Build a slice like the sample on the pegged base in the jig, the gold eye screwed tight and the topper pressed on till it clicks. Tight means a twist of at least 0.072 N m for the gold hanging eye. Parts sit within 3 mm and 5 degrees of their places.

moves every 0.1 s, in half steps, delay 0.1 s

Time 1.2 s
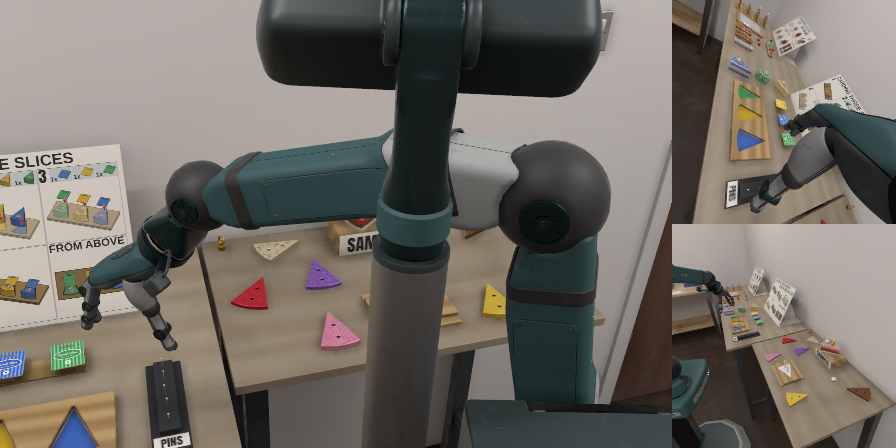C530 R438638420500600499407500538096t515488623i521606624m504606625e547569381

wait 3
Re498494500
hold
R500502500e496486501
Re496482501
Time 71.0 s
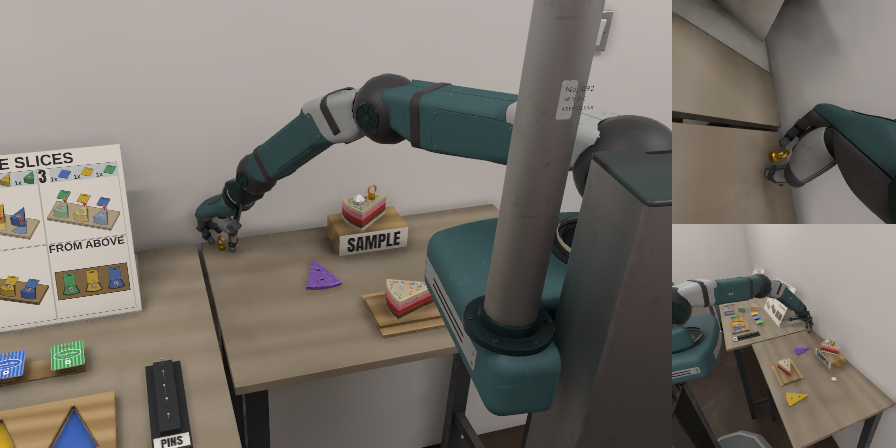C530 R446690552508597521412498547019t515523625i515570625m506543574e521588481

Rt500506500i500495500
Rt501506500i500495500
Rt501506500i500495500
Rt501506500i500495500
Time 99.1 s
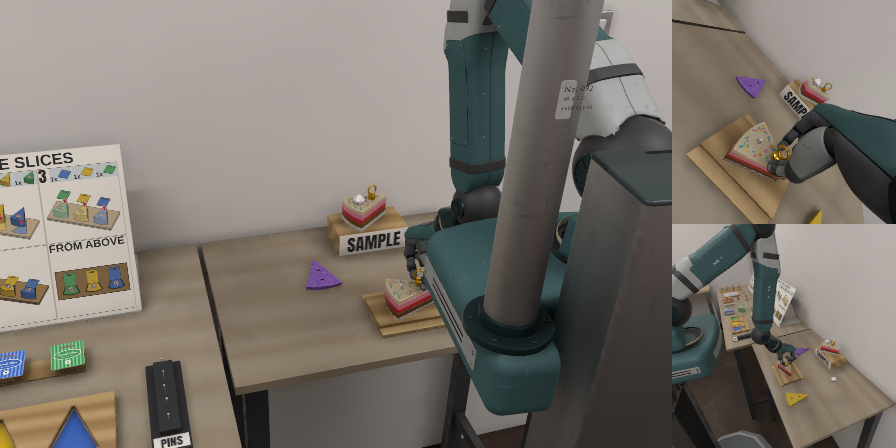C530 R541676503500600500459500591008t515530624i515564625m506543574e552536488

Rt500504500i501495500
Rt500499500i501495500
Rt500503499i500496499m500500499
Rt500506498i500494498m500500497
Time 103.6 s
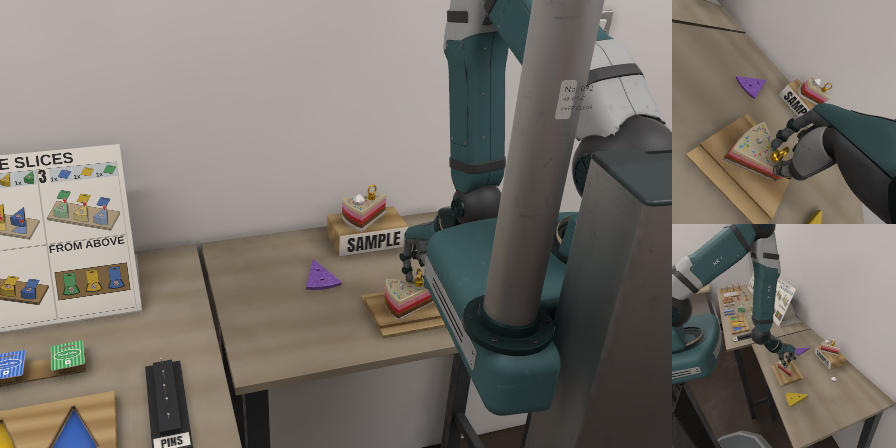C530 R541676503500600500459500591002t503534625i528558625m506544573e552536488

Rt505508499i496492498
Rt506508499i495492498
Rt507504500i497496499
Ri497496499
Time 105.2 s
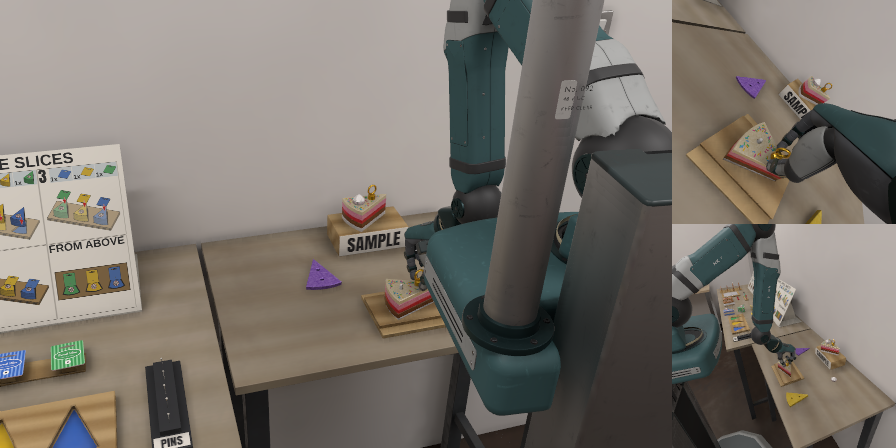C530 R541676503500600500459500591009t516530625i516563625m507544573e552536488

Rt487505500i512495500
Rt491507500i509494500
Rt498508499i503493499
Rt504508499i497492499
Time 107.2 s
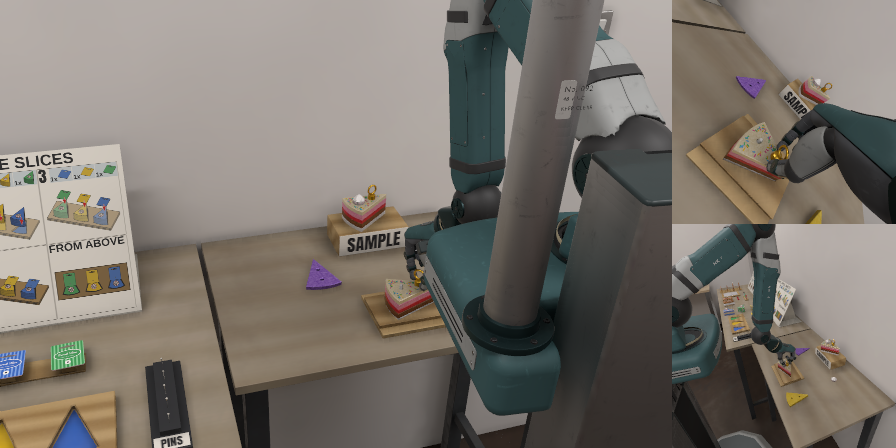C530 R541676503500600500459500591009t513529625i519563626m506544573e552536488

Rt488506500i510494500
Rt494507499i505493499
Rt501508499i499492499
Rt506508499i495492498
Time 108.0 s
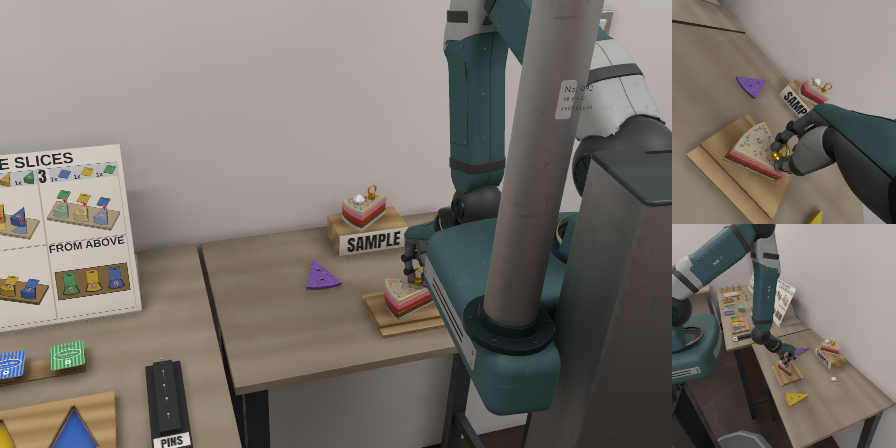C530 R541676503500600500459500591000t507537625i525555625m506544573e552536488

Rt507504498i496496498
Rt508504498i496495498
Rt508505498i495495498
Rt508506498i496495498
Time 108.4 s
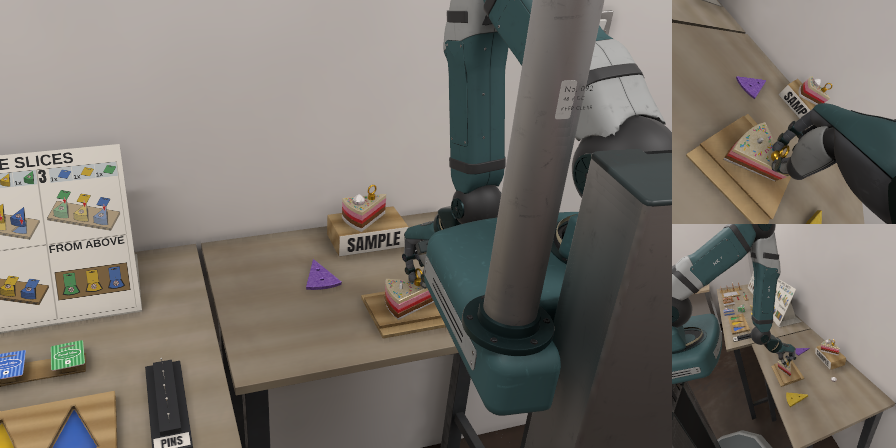C530 R541676503500600500459500591001t511534624i521557625m506544573e552536488

Ri497494498
Rt503500500i497501500
Rt502498500i498503500
Rt501496500i499505500
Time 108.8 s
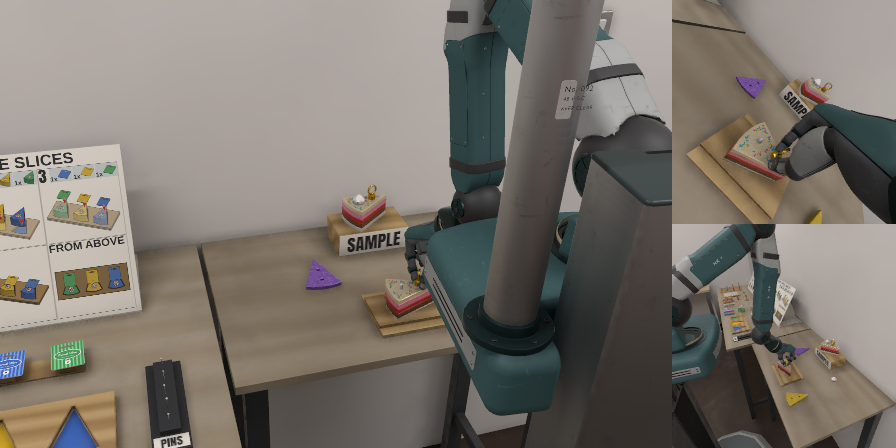C530 R541676503500600500459500591005t515532625i516560626m507544573e552536488

Rt499497500i501504500
Rt494499500i506502500
Rt489502500i510498500
Rt488506500i512495500
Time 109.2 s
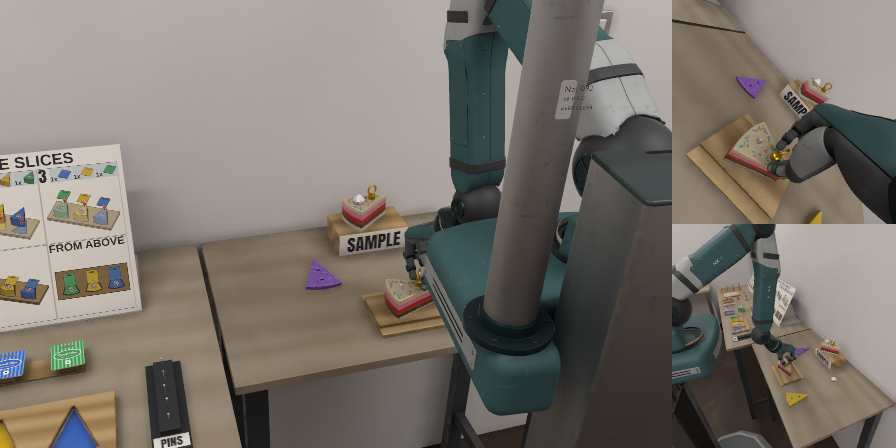C530 R541676503500600500459500591008t511530625i521563626m506544573e552536488

Rt492507500i507494500
Rt499507499i502493499
Rt504508499i496492498
Rt507508499i495492498
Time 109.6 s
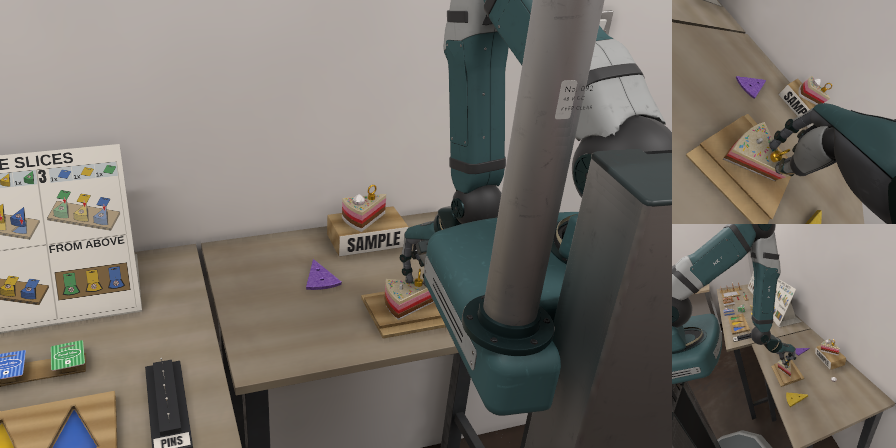C530 R541676503500600500459500591000t505538624i527555625m506544573e552536488

Rt506504500i496495499
Rt506503500i497496499
Rt507503499i497496498
Rt507503499i496497498
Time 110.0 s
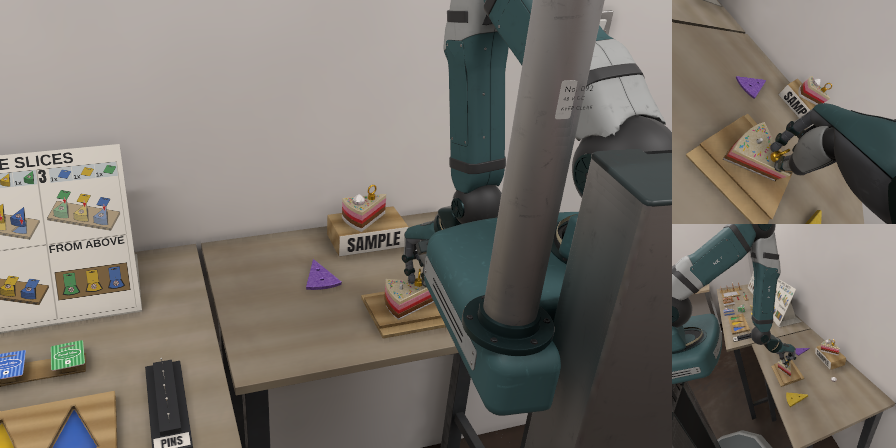C530 R541676503500600500459500591000t506537625i524555625m506544573e552536488

Rt509504498i496497498
Rt509505498i496496498
Rt509506498i496495498
Rt508506498i496494498
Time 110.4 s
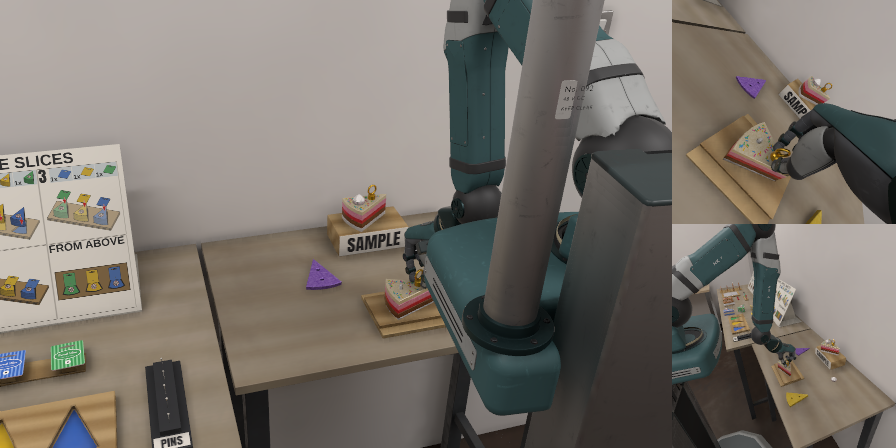C530 R541676503500600500459500591002t511534624i520558625m506544573e552536488

Rt506507498
Rt503499500i498502500
Rt501496500i499505500
Ri500505500
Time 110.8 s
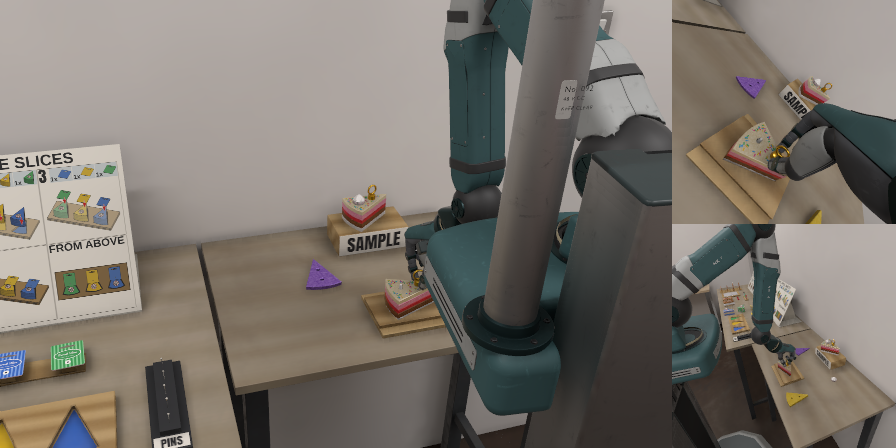C530 R541676503500600500459500591004t516532625i516559626m507544573e552536488

Rt497497500i504503500
Rt491501500i509500500
Rt487505500i511496500
Rt489506500i510494500
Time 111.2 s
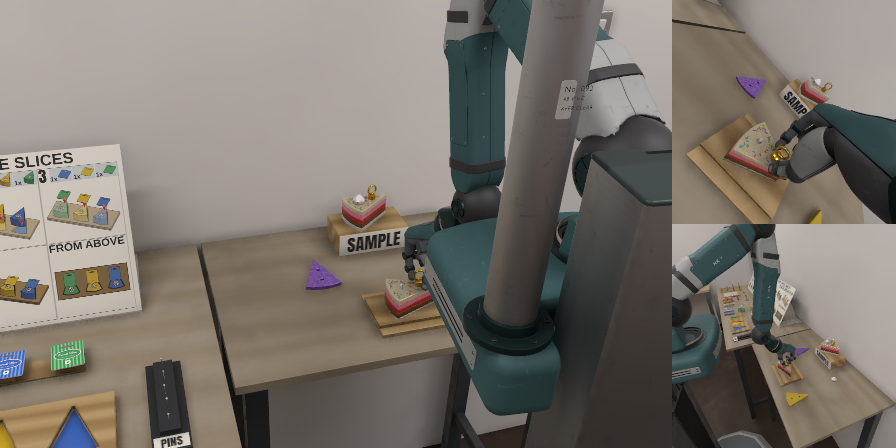C530 R541676503500600500459500591008t510530625i522563626m506544573e552536488

Rt496507499i504493499
Rt503508499i499492499
Rt507509499i495492498
Rt507505500
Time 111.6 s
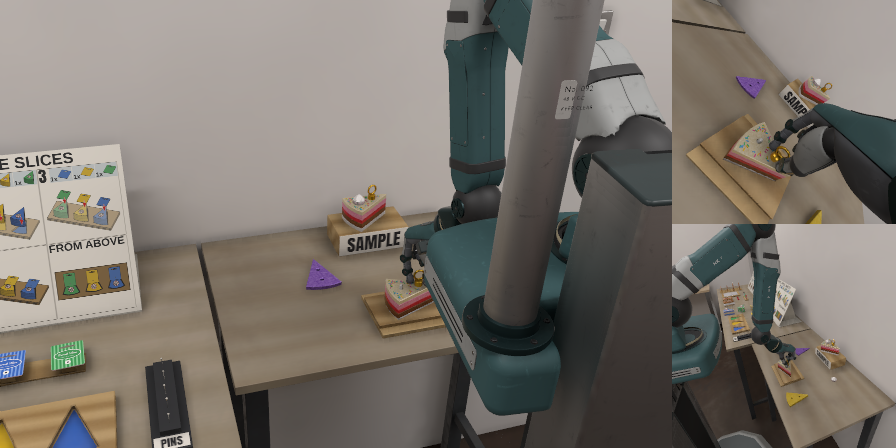C530 R541676503500600500459500591000t505538624i527554625m506544573e552536488

Ri496496499
Rt507503499
Ri496497498
Rt508504499i496496498
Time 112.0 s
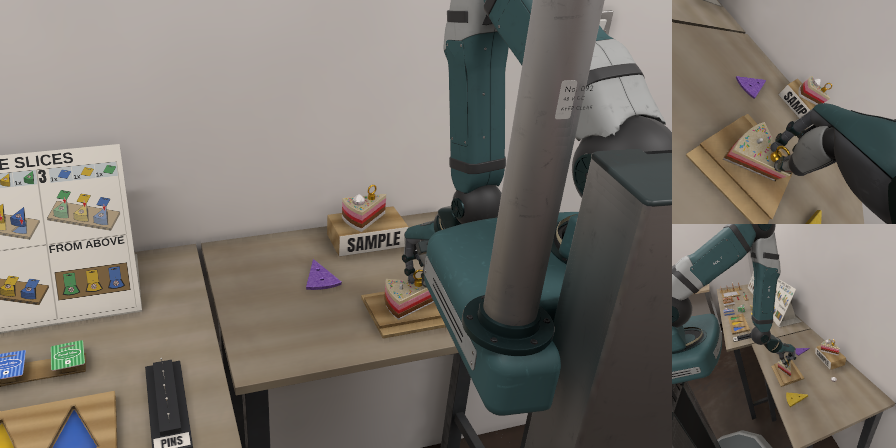C530 R541676503500600500459500591000t507536624i524555626m506544573e552536488

Rt508504498i495496497
Rt509505498i495495498
Rt509506498i496495498
hold
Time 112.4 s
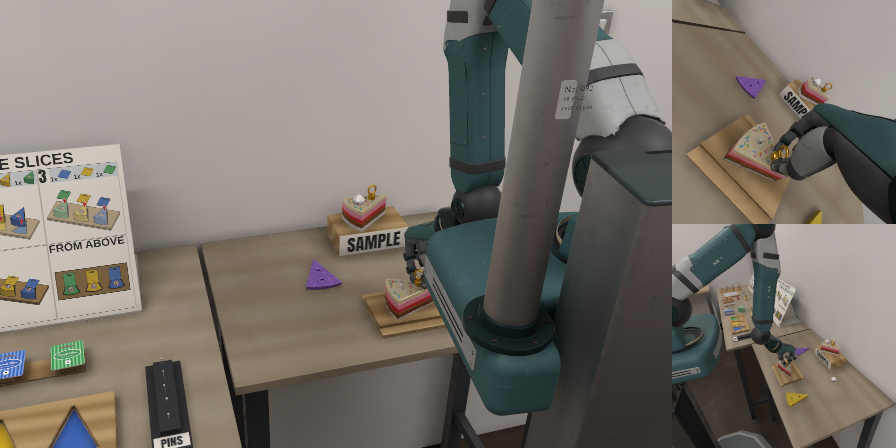C530 R541676503500600500459500591002t512533624i518558625m506544573e552536488

Rt504500500i499501500
Rt502497500i499503500
Rt501496500i499505500
Rt498497500i501504500
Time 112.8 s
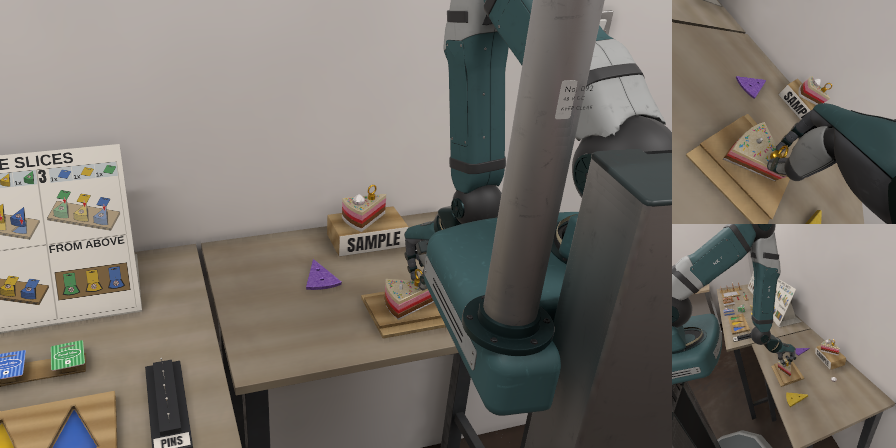C530 R541676503500600500459500591006t516531625i516560626m507544573e552536488

Rt493499500i507501500
Rt488503500i511497500
Rt488506500i511494500
Rt493507499i506494499
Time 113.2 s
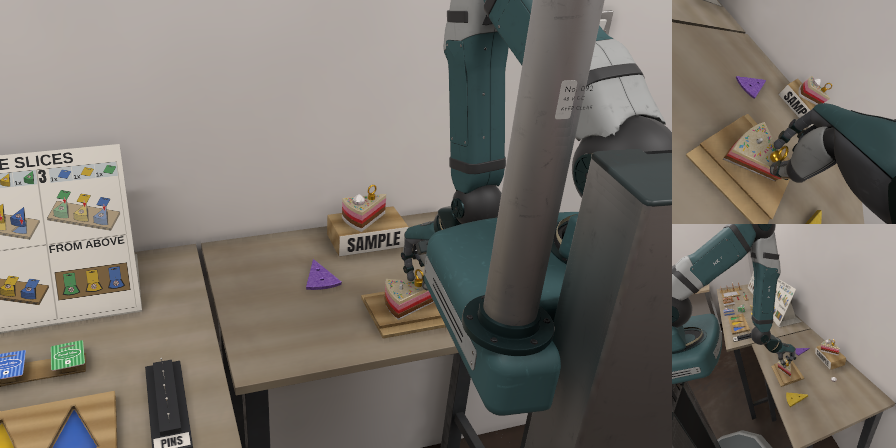C530 R541676503500600500459500591005t505532625i526560626m506544573e552536488

Rt500508499i500493499
Rt505508499i496492498
Rt507508499i495492498
Rt507504500i497496499
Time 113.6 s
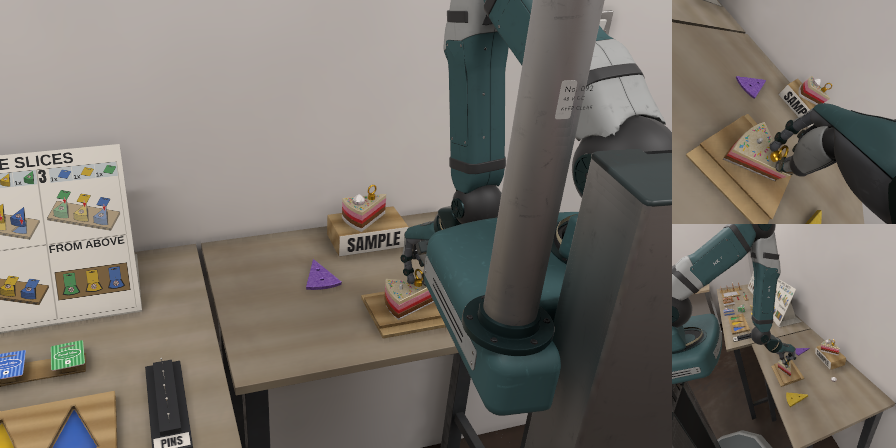C530 R541676503500600500459500591000t505538624i526554625m506544573e552536488

Ri497496499
Rt507503499i497496498
Rt508503499i496496498
Rt508504498i495496497
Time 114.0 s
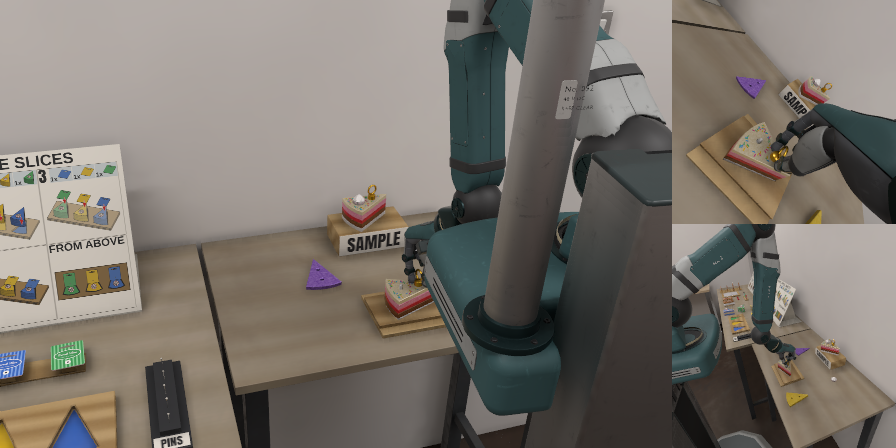C530 R541676503500600500459500591000t507536624i523556625m506544573e552536488

Rt509505498i495496498
Rt509506498i496495498
Rt508507498i497494498
hold
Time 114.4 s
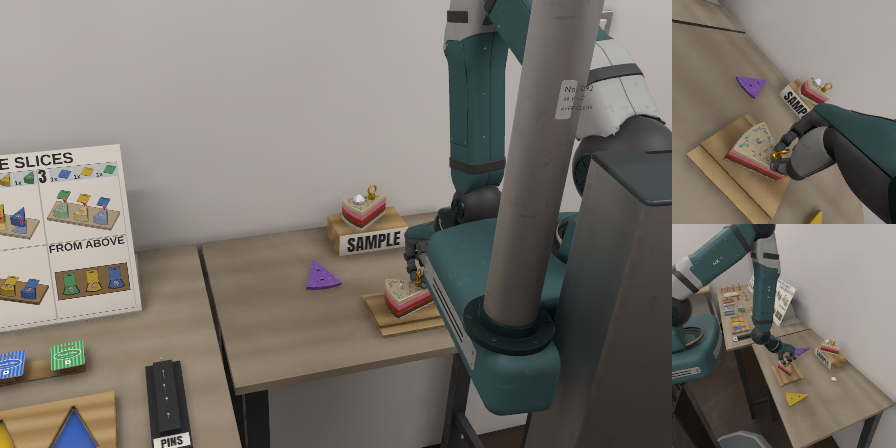C530 R541676503500600500459500591003t514533625i517558625m506544573e552536488

Rt503498500i499502500
Rt501496500i499505500
Rt500496500i500505500
Rt495498500i504503500
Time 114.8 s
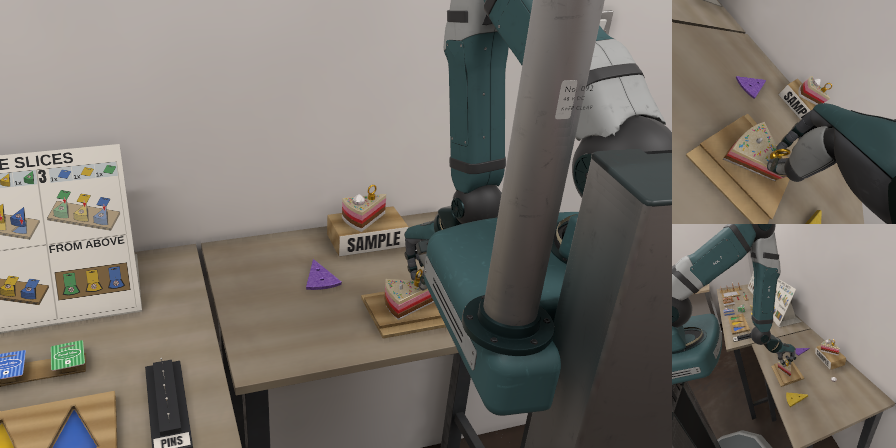C530 R541676503500600500459500591008t516530625i515562625m507544573e552536488

Rt490501500i509499500
Rt488505500i512495500
Rt491507500i509493500
Rt497507499i503493499
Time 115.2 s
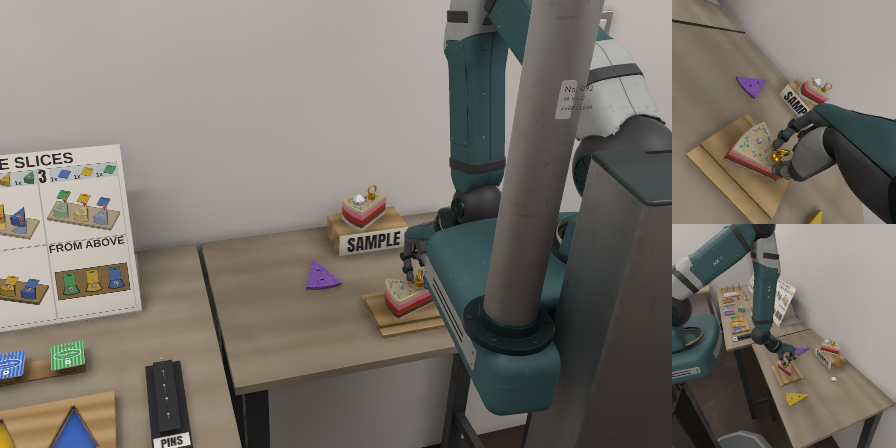C530 R541676503500600500459500591003t504533625i527559625m506544573e552536488

Rt503508499i497492499
Rt507508499i495492498
Rt507505500i496495499
hold
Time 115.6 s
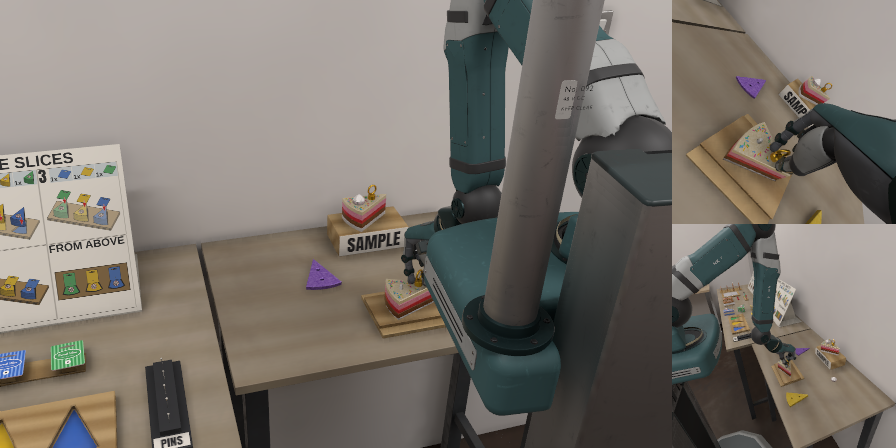C530 R541676503500600500459500591000t505538625i525554625m506544573e552536488

Rt507504499i497497498
Rt508504499i497497498
Ri496496498
Rt509504498i495496498
Rt509505498i495495498
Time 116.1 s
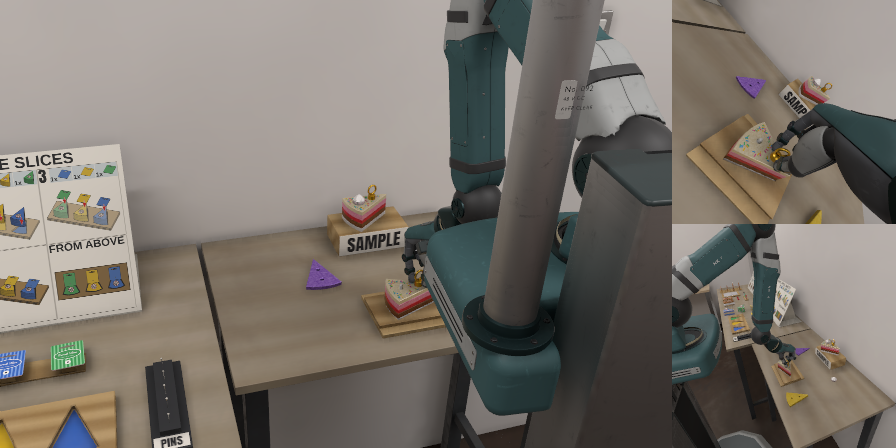C530 R541676503500600500459500591000t508535625i522557625m506544573e552536488

Rt509506498i496495498
hold
Rt503500500i498501500
Rt502497500i499504500
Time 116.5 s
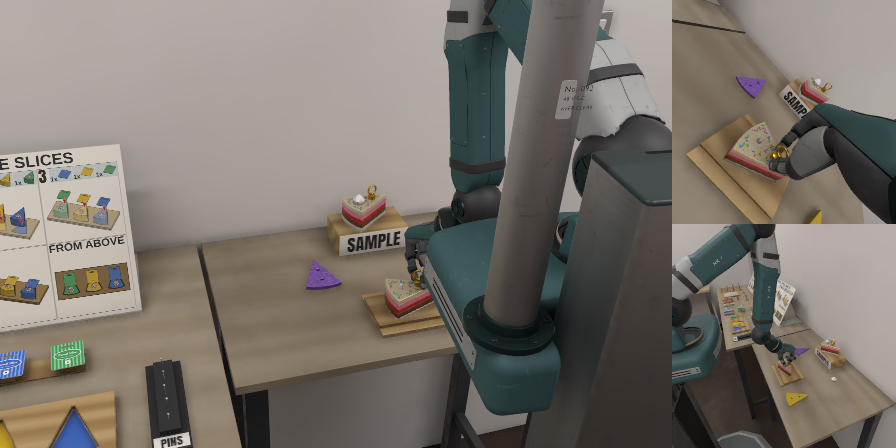C530 R541676503500600500459500591003t514533625i516558625m506544573e552536488

Rt501496500i499505500
Rt498497500i503504500
Rt492500499i508501500
Rt488504500i511496500
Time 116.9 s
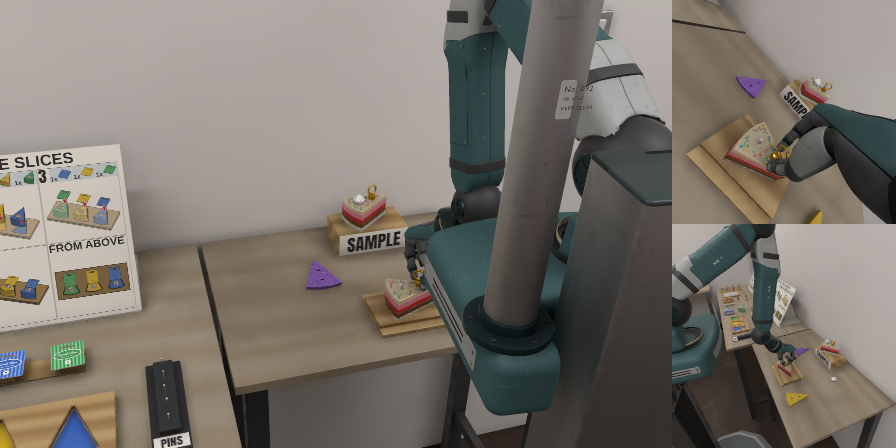C530 R541676503500600500459500591009t515529625i517563625m507544573e552536488

Rt488506500i510494500
Rt494507500i505493500
Rt501508499i499493499
Rt507508499i496492498
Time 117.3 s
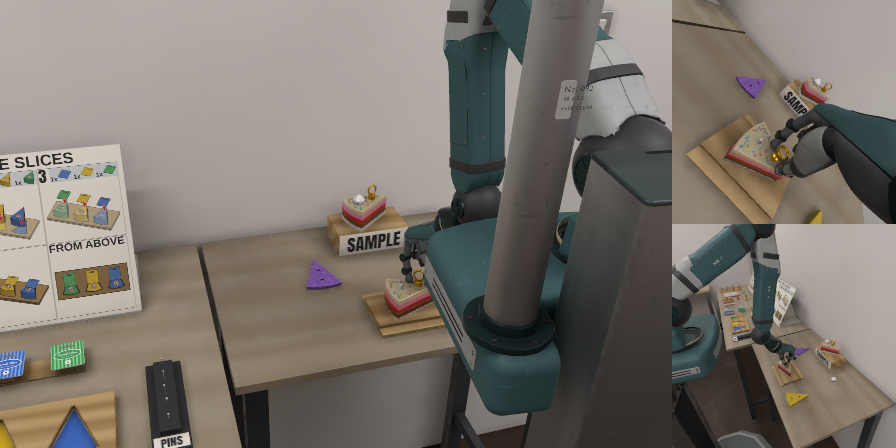C530 R541676503500600500459500591001t502534625i528558626m506544573e552536488

Rt508505499i496494498
hold
Rt506503499i496496498
Rt506504499
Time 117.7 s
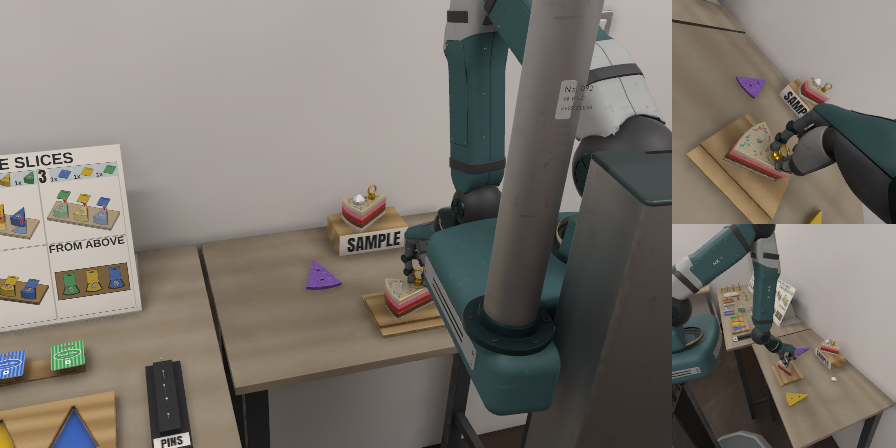C530 R541676503500600500459500591000t507537624i525555625m506544573e552536488

Rt507504499i495496498
Rt508504498i496496498
Rt508505498i495495498
Rt508506498i496494498
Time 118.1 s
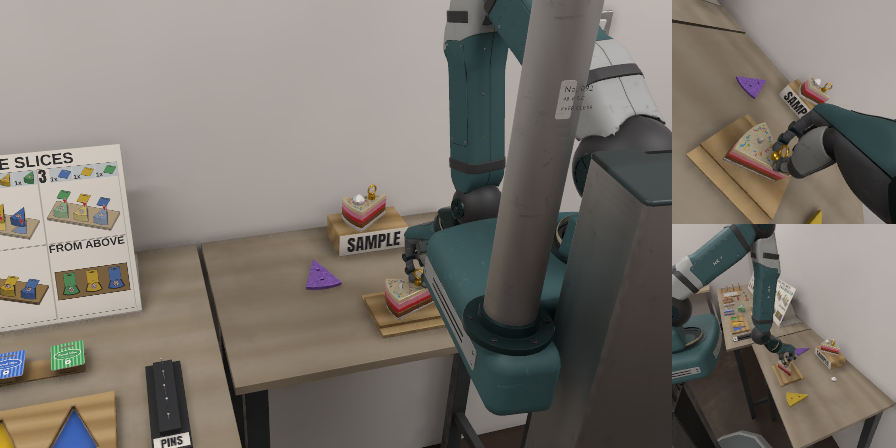C530 R541676503500600500459500591001t509535625i521558625m506544573e552536488

Rt507507498
Rt503500500i498500500
Rt502498500i499503500
Rt501496500i499505500
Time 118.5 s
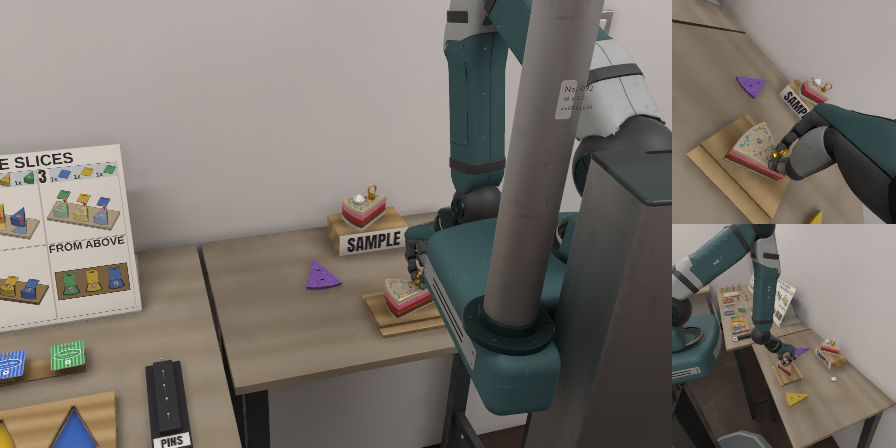C530 R541676503500600500459500591004t515533625i516559626m507544573e552536488

Rt500497500i501504500
Rt494498500i506502500
Rt489502500i510498500
Rt487505500i511494500
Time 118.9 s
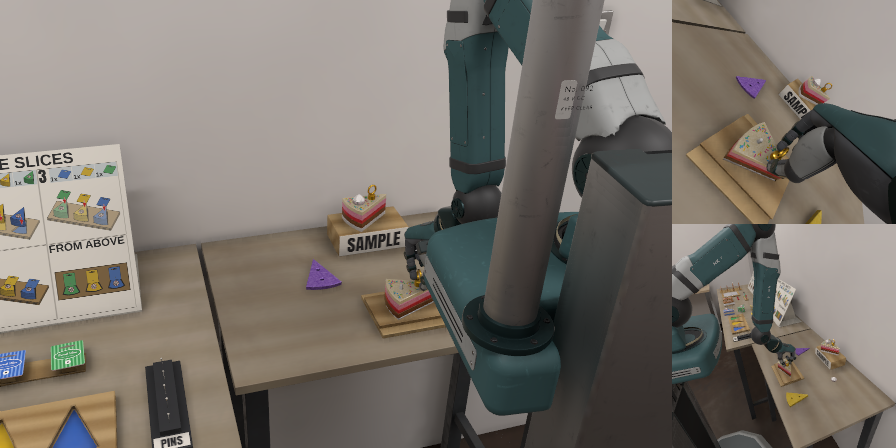C530 R541676503500600500459500591009t513529625i519563626m506544573e552536488

Rt492507499i508493499
Rt499508499i502493499
Rt505508499i497492498
Rt507508499i495492498
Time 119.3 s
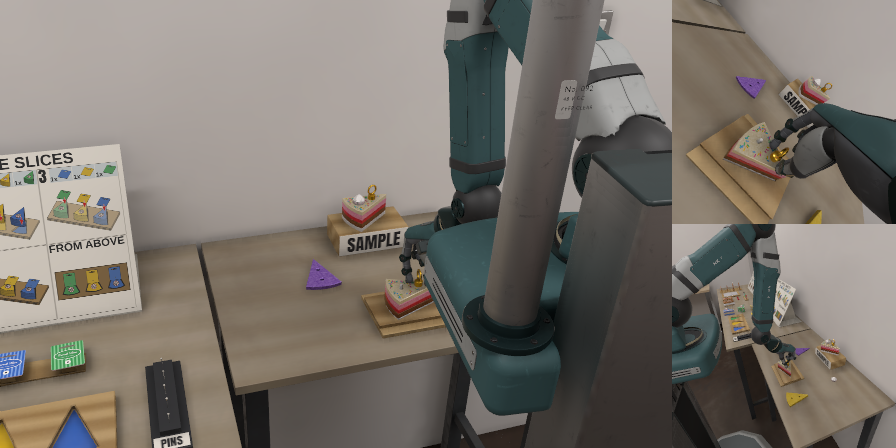C530 R541676503500600500459500591000t504537624i528555625m506544573e552536488

Rt507504500i496495499
Ri496497499
Rt507503499
Rt507504499i496497498
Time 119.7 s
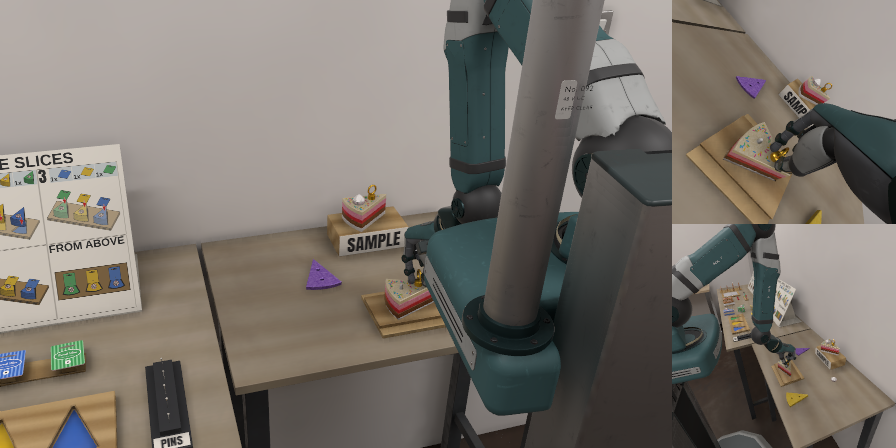C530 R541676503500600500459500591000t506537624i525554625m506544573e552536488

Rt508504499i496496498
Rt508505499i495496498
Rt509506498i496495498
Ri497494498
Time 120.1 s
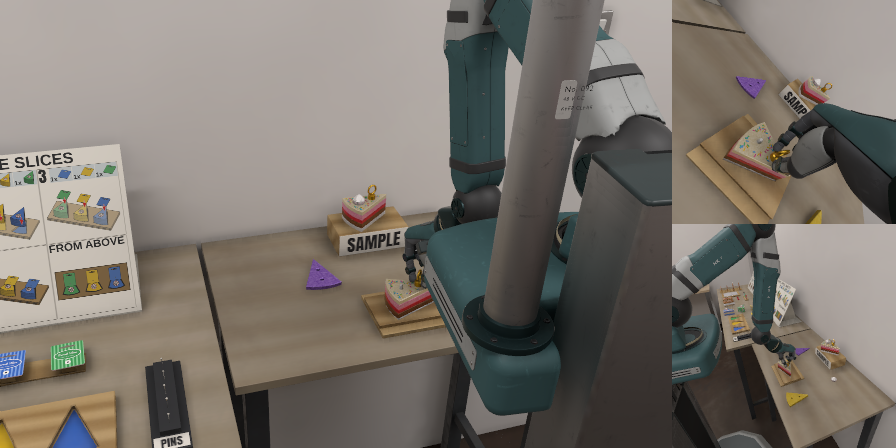C530 R541676503500600500459500591002t511534625i519558626m506544573e552536488

hold
Rt503499500i498502500
Rt502496500i499505500
Rt501496499
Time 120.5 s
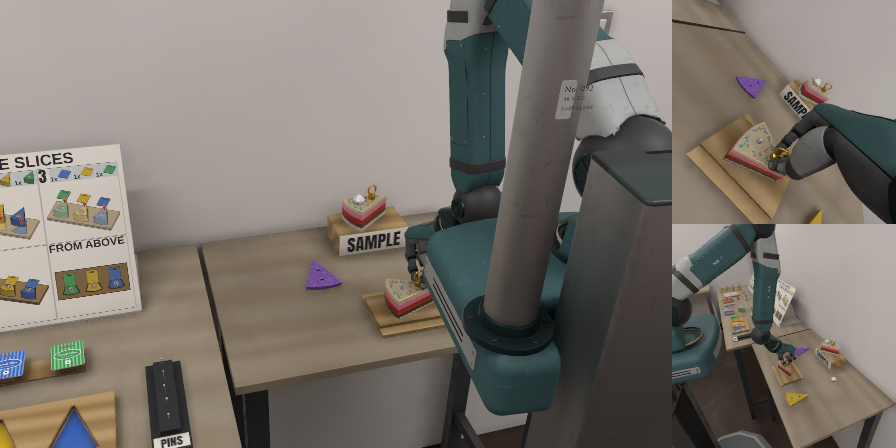C530 R541676503500600500459500591004t515532625i516560626m506544573e552536488

Rt497497499i504503499
Rt491501500i509499500
Rt487504500i511496500
Rt489506500i510494500
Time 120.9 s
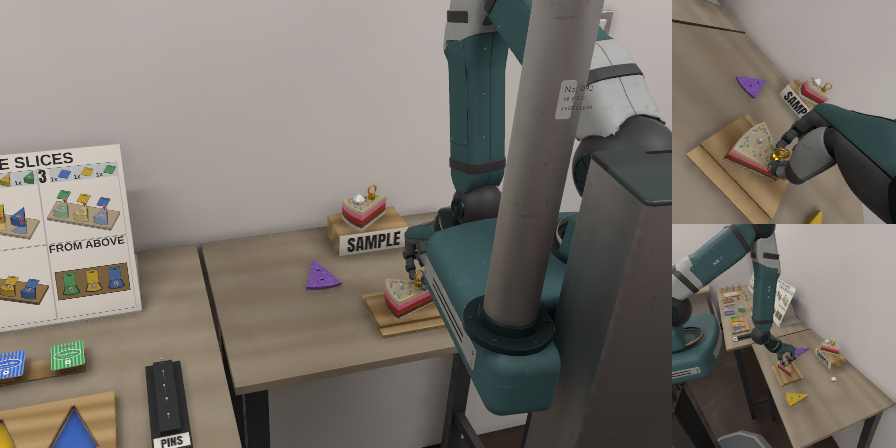C530 R541676503500600500459500591009t513529624i520563625m506544573e552536488

Rt496507499i504494499
Rt503508500i498493499
Rt507509499i495492498
Rt507505500
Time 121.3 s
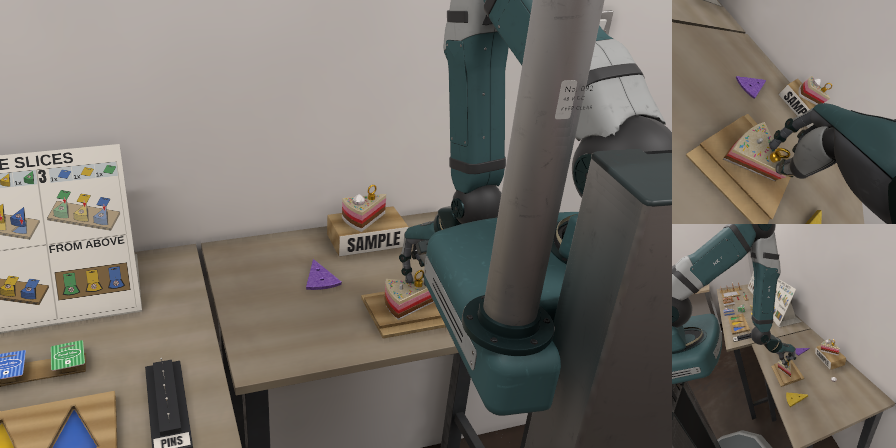C530 R541676503500600500459500591000t504537624i528556625m506544573e552536488

Ri497496499
Rt507503500i497496499
Rt507503499i496497498
Rt508503499i496496498
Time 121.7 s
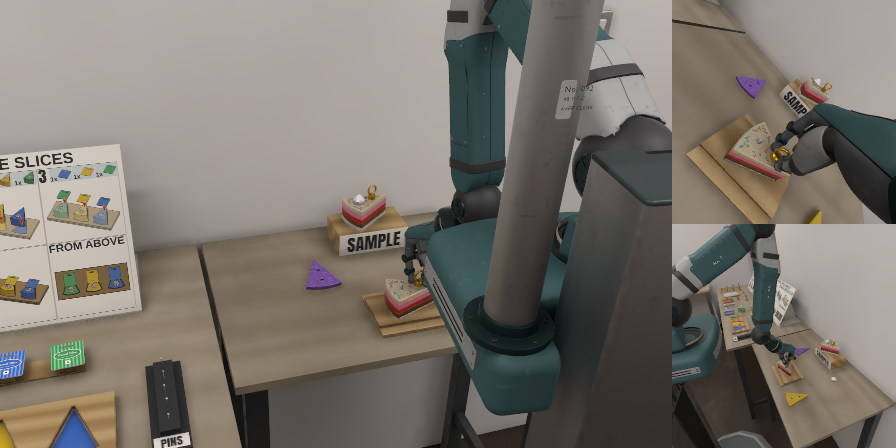C530 R541676503500600500459500591000t507537625i524555625m506544573e552536488

Rt508504498i495496498
Rt509505498i495496498
Rt509506498i496495498
hold
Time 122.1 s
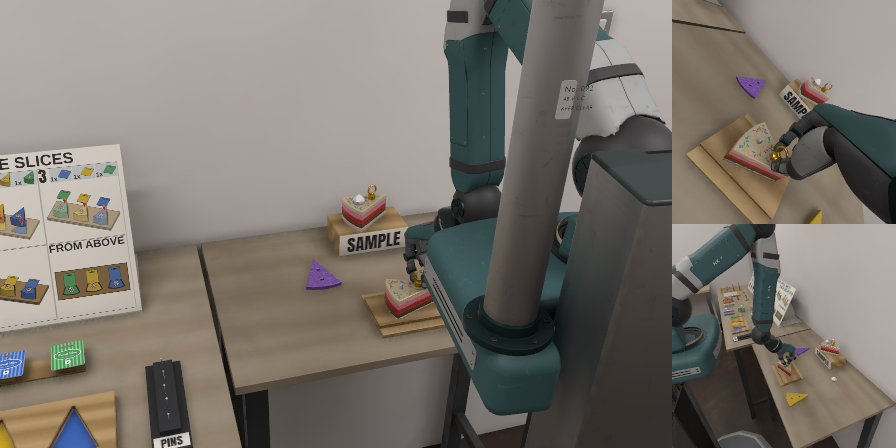C530 R541676503500600500459500591003t513533625i517558625m506544573e552536488

Rt503500500i498501500
Rt502497500i499504500
Rt502496500i499505500
Rt499497500i502504500
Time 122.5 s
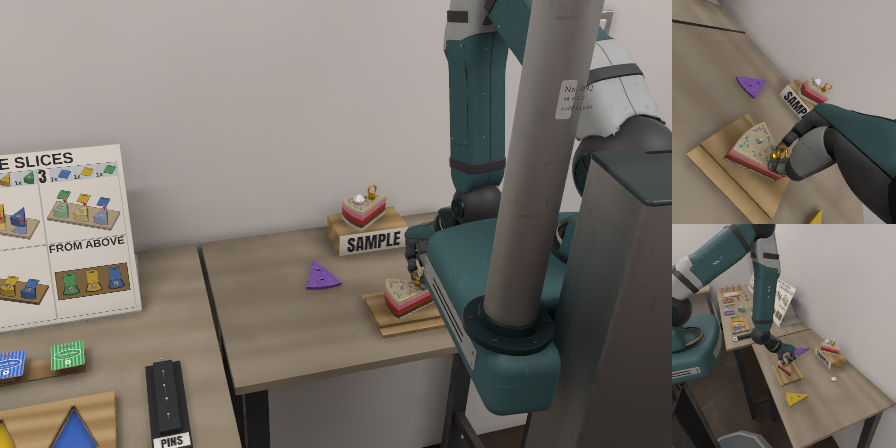C530 R541676503500600500459500591007t516531625i516561625m507544573e552536488

Rt493499500i506501500
Rt488503500i511497500
Rt488506500i511494500
Rt493507499i506494499
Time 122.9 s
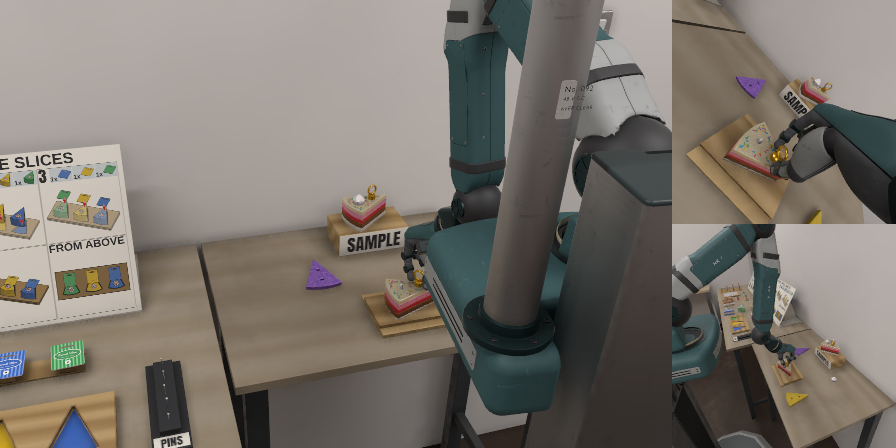C530 R541676503500600500459500591007t507531625i524561626m506544573e552536488

Rt500508499i500493499
Rt505508499i496492498
Rt507508499i496492498
Rt507504500i497495499
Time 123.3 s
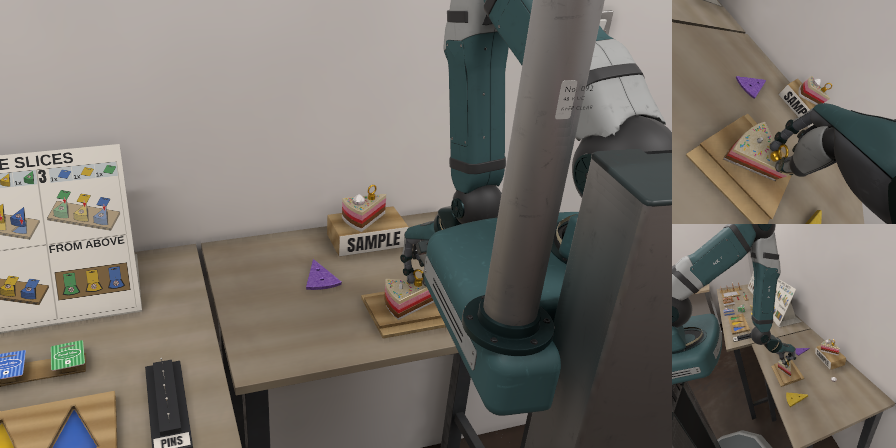C530 R541676503500600500459500591000t505538624i526555625m506544573e552536488

Ri497496499
Rt507503499i496496498
Rt507504499i495496498
Rt508504498i495496498
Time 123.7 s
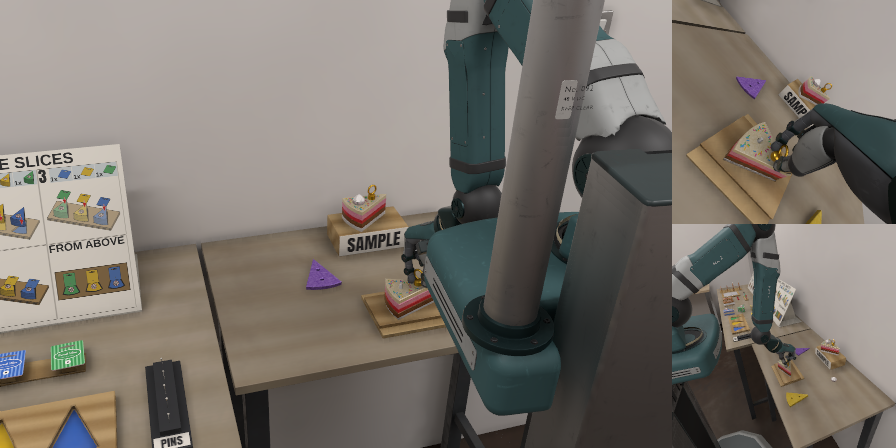C530 R541676503500600500459500591000t508536625i523556625m506544573e552536488

Rt507505498i495495498
Rt508506498i496495498
Ri497494498
Rt506508498
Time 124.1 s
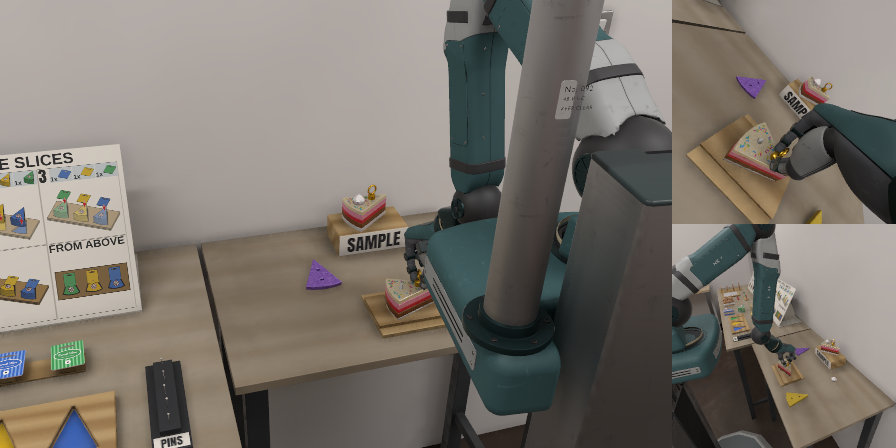C530 R541676503500600500459500591003t514533625i517558625m506544573e552536488

Rt502505498i499496498
Rt501499499i500501499
Rt500496500i499505500
hold
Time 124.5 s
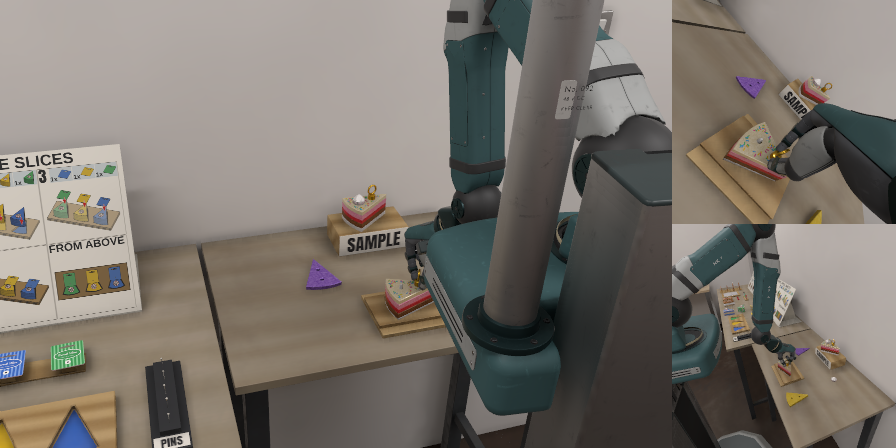C530 R541676503500600500459500591005t516532624i516559625m507544573e552536488

Rt500497500i500504500
hold
Rt499499500i501501500
Rt500501500
Rt500501500i499500500m500500501
Rt500501500i499501500
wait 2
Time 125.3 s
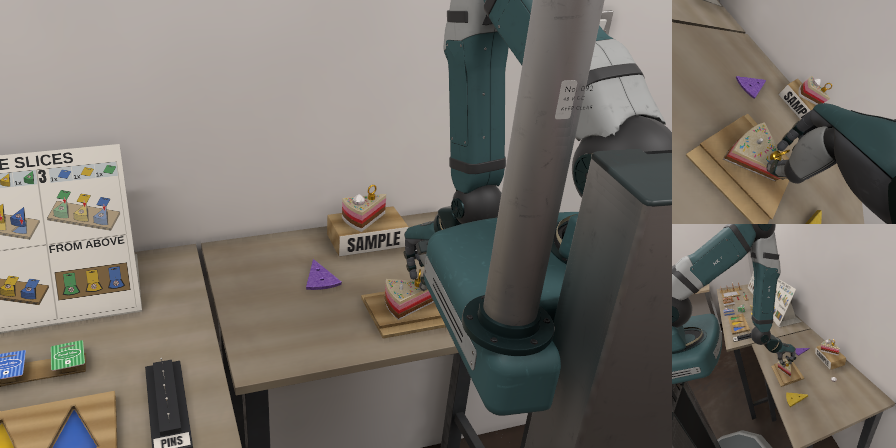C530 R541676503500600500459500591010t516529625i515564625m507544574e552536488

R500502500
hold
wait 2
Rt499506500i500496500
hold
